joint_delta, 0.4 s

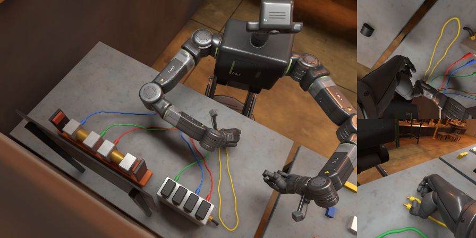R joints 88 27 -82 98 -58 79 146, 345 -12 864, -40 -14 -91, -34 94 0, 15, tips 17 26 106, 17 68 108, 6 43 74, -10 41 66, -21 39 60. L joints 108 37 -89 67 -53 98 -74, 537 140 1001, -36 -86 -35, -3 -36 93, 14, tips 17 -26 107, 18 -68 108, 6 -43 74, -10 -41 66, -21 -39 60. Torso joints 197. Base. Camera 855 -111 1943, -43 -11 -90, -29 96 2

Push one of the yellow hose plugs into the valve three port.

R490485491499489488501501t500500500i500500500m500500500r500500500l501500500 L500499500499500500499500t500500500m500499499r500500500l500500500 B500500500
